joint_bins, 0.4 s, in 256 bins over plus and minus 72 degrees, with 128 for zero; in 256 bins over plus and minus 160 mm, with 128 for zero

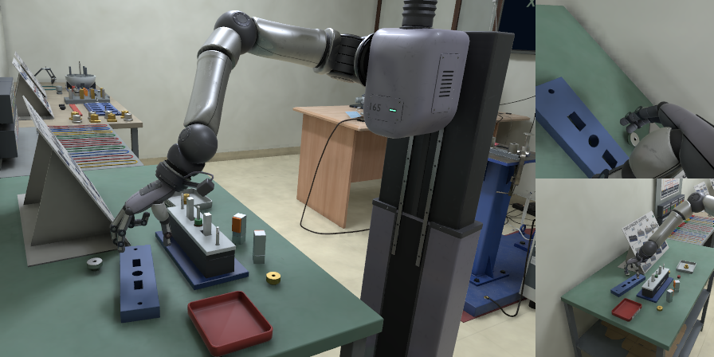R joints 104 22 38 84 60 44 -76, 603 -127 76, 1 0 -100, 94 -33 1, 66, tips 13 1 105, 20 79 106, 5 79 106, -8 34 55. Torso joints 827. Base. Camera 886 547 436, -61 -73 -31, -78 63 5

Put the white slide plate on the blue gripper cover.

149 150 122 169 114 136 130 217 128 128 128 128 128 128 128 128 128 128 128 128 128 128 128 128
